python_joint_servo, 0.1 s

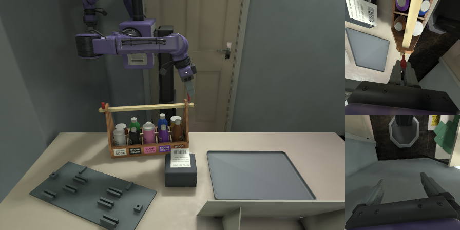R joints 156 25 60 115 -7 -91 86, 345 -47 421, 0 0 -100, -13 99 0, 94. L joints 107 65 -109 122 107 -85 24, -238 497 274, -30 -4 -95, 13 -99 0, 14. Torso joints 823. Base. Camera -180 1357 640, 2 -87 -49, -100 -2 -1
right.servo_j([2.722, 0.434, 1.049, 2.001, -0.121, -1.595, 1.493])
right.gripper.move(0.094)
left.servo_j([1.865, 1.139, -1.896, 2.121, 1.871, -1.487, 0.427])
left.gripper.move(0.014)
torso.move(0.823)
base.move(0.000, 0.000, 0.000)

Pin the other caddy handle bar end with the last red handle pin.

left.servo_j([1.868, 1.143, -1.882, 2.119, 1.873, -1.470, 0.421])
left.gripper.move(0.000)
